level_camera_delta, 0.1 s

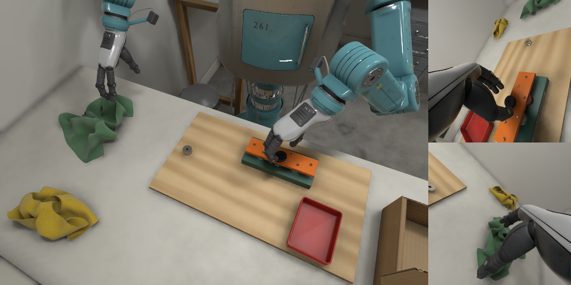R -272 463 523, 0 100 0, -44 0 -90, 96, tips 15 -12 123, 21 106 124, 4 106 125. L 136 489 311, 0 100 0, 87 0 49, 44, tips 15 -17 124, 21 -76 125, 4 -76 125. Base. Camera 592, -4 83 56, 100 5 0

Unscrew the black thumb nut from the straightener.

R500500500 L500504500500500500501t500500500i500500500m500500500 B500500500
